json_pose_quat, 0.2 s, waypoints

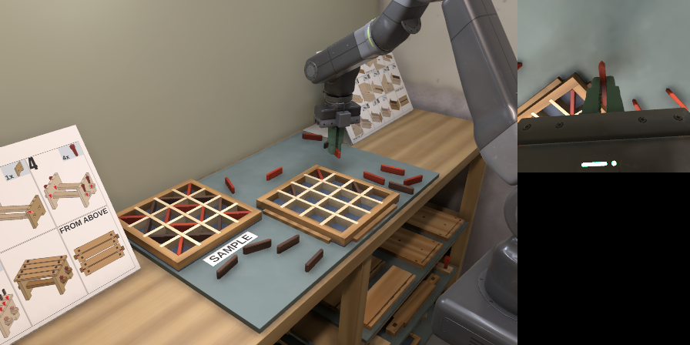R 609 -124 73, 0 0 -100, -42 -91 0, 7. Base. Camera -85 767 575, 66 -59 -46, -67 -74 -1
{"arm": {"position": [0.609, -0.124, 0.073], "rotation": [0.002, -0.977, 0.215, 0.000], "gripper": 0.007}, "base": [0.000, 0.000, 0.000]}

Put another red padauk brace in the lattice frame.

{"arm": {"position": [0.534, -0.055, 0.080], "rotation": [-0.001, -0.964, 0.266, 0.002], "gripper": 0.000}}
